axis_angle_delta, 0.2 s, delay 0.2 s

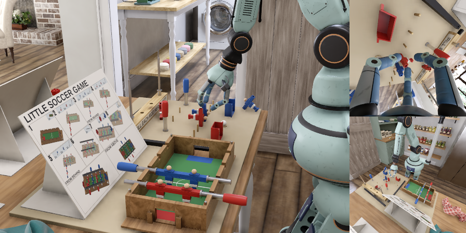R 389 -124 127, 41 -1 -91, 90 -18 41, 33, tips 0 -25 147, 21 12 146, -21 13 146. Base. Camera 125 1243 661, 25 -89 -39, -96 -26 -2

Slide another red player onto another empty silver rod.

position: 0.6 -4.9 -1.3; rotation: -0.41 -0.45 0.79 9.1; gripper: 3.4; index: 0.0 0.0 0.0; middle: 0.0 0.0 0.0
base: 0.0 0.0 0.0
